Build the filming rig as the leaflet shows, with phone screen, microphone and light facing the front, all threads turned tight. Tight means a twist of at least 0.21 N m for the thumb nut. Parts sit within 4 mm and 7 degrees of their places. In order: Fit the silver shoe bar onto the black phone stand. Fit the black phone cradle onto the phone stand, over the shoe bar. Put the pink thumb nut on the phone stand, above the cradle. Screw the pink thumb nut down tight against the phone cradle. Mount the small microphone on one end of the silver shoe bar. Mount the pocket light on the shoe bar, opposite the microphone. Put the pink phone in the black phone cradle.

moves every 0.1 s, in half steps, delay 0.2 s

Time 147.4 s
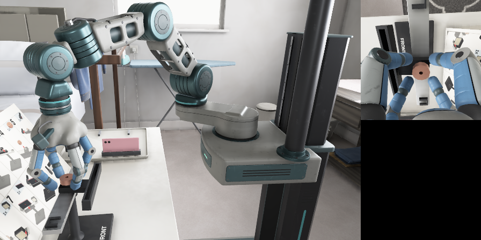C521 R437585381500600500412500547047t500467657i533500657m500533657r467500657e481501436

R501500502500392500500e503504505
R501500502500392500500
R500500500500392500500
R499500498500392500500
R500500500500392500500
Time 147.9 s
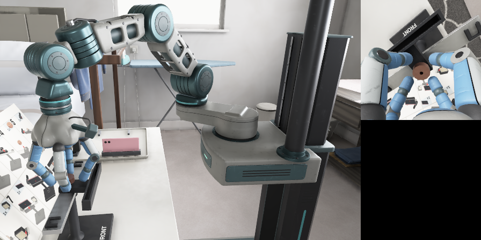C521 R437585381500600500411500454047t500467657i533500657m500533657r467500657e481502436

R500500500500394500500e502506503
R500500500500394500500
R500500500500392500500
R500498500498392501500
R500500500498400501500
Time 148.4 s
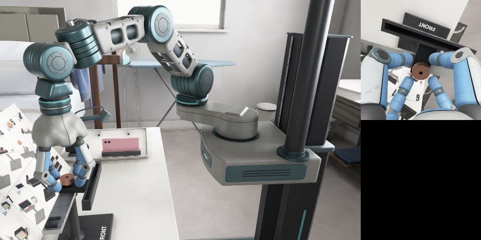C521 R437585381501600500477500403047t500467657i533500657m500533657r467500657e481503436

R500500500500434500500
hold
hold
hold
Rt500505500i496500500m500495500r505500500
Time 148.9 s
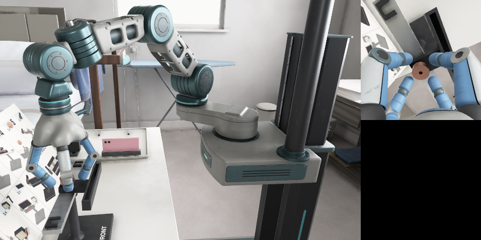C521 R437585381501600500544500410047t500467657i533500657m500533657r467500657e480502436

hold
Rt500505500
R500500500501502502500t500505500i496500500m500495500r505500500
Rt500505500i496500500m500495500r505500500
R500500500500506500500t500505500m500495500
R500500500500522500500t500505500i496500500m500495500r505500500
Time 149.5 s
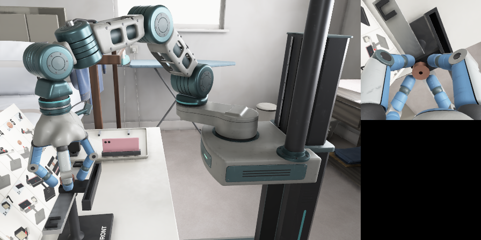C521 R437585381500600500543500410034t500474657i528500657m500527657r473500657e481502436

R500500500500538500500t500499500i496500500m500495500r505500500e502504503
R502500499500548500500t500499500m500501500
R501500502500552500500i496500501m500501500r499500500
R499500503500554500500t500506498i496500498m500494497r507500497
R501500502500554500500t500513494i485500492m500482491r518500491
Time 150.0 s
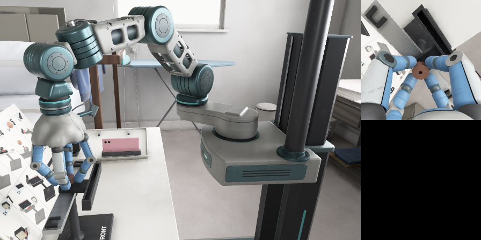C521 R437585381500600500516500401029t500475658i523500657m500523658r477500658e481503436

R500500500499554498500t500519491i475500486m500472485r528500485
R500498500499552498500t500519491i474500485m500471484r529500483
R500498500500534500500t500518491
R500498500500514500500
Rt500513494i482500491m500479490r521500489
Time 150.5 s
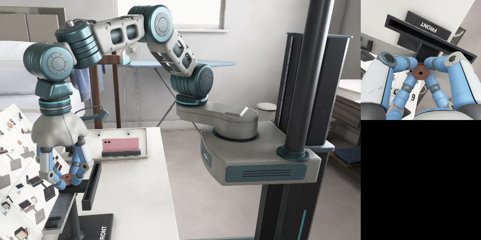C521 R437585381501600500470500405024t500479657i521500656m500521657r478500657e481502436

Rt500512494i483500491m500480490
hold
Rr520500489
hold
R501496502
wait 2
R500496500500520500500
R500496500500542500500e502502503
R501496502500570500500
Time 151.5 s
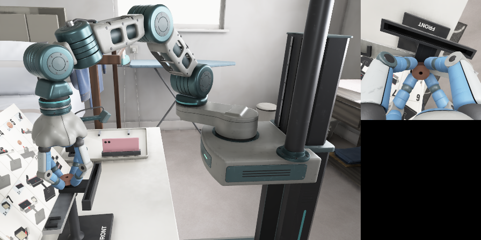C521 R437585381500600500466500406024t500478657i521500657m500521657r478500657e481502436

R501496502500592500500t500514494i481500491m500478489r522500489
R500496500500604500500t500515493i479500489m500475487r525500487
R500496500500608500500t500517492i476500487m500473485r527500485e501502502
R501496502500608500500t500518491i475500486m500472484r528500484
R501496502500606500500
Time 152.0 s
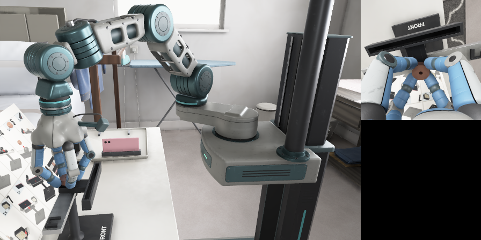C521 R437585381500600500412500453024t500478657i521500657m500521657r478500657e481502436

R501496502499606498500
R501496502499606498500
R501496502500606500500
R501496502500606500500e500500500
R501496502500608500500
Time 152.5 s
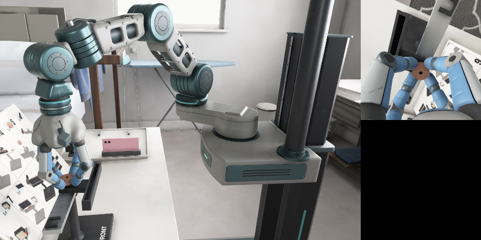C521 R437585381500600500407500536024t500478657i521500657m500521657r479500657e481501436

R501496502500608500500
R502496499500606500500
R502494499500606500500m501472483r528500483
R503494501500606500500e502500503
R502496499498600501500
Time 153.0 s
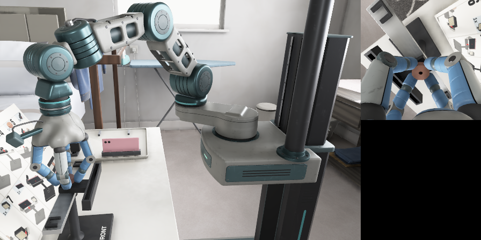C521 R437585381500600501475500597024t500479657i521500657m500521657r478500657e481501435

R500494500498564501500
R500494500500526500500
hold
hold
Rt500513493i481500490m501478488r522500488
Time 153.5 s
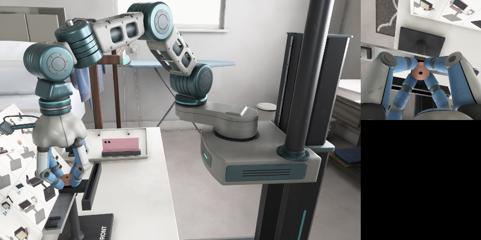C521 R437585381500600500541499591024t500478657i521500657m500521657r478500657e481501435

R502494499498498501500t500505498i494500497m500492497r508500497
Rt500499500i501500500m500501500r499500500
R500496500500496500500t500497500i503500500m500503500r497500500
Rt500495500i504500500m500505500r495500500
R501498502500496500500t500489500i510500500m500511499r489500499
R501500502500486500500t500492500r491500499
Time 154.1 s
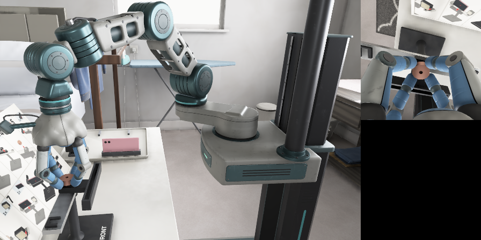C521 R437584381500600500539500592029t500476657i524500657m500524658r476500658e481500435

R501500502500470500500m500506500r494500500
R500502500500438500500t500499500i502500500
R500500500500408500500
R500500500500392500500
R500500500500388500500e498510501
